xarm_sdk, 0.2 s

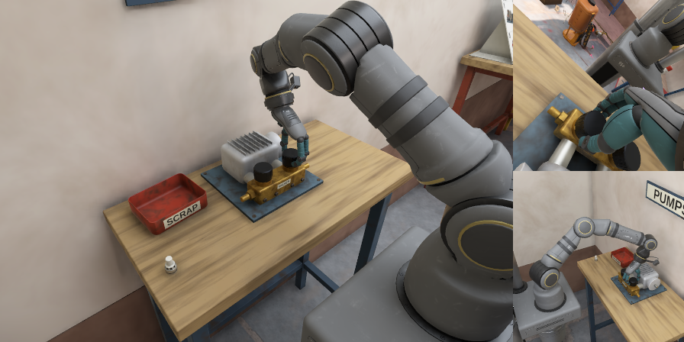R 467 -72 907, 14 -1 -99, -98 10 -14, 38, tips 13 14 105, 18 65 105, 3 63 105. Base. Camera 15 385 1325, 64 -50 -59, -62 -78 -1
arm.set_servo_cartesian([467.5, -71.7, 906.5, -171.9, 0.0, -95.8])
arm.set_gripper_position(397)
arm.move_thumb(13.1, 13.5, 104.8)
arm.move_index(17.7, 64.5, 105.4)
arm.move_middle(3.0, 63.0, 105.4)
base.move(0.0, 0.0, 0.0)

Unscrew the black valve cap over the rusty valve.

arm.set_servo_cartesian([468.1, -72.2, 906.1, -171.9, 0.0, -62.3])
arm.set_gripper_position(215)
arm.move_thumb(13.1, 28.5, 101.8)
arm.move_index(17.7, 54.5, 103.4)
arm.move_middle(4.0, 59.0, 104.4)
